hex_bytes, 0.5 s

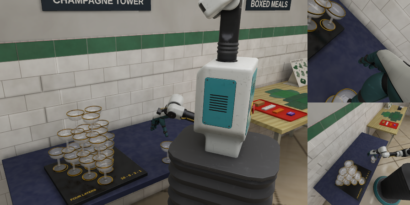R 31 640 1331, 0 100 0, -68 0 73, 96, tips 15 -11 123, 21 103 125, 4 105 125, -13 106 122, -28 103 103. Base. Camera 825, 0 33 94, 100 0 0

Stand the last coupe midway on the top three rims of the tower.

78B77D89E800802839000800800800800800800800800800800800800800800800800800800
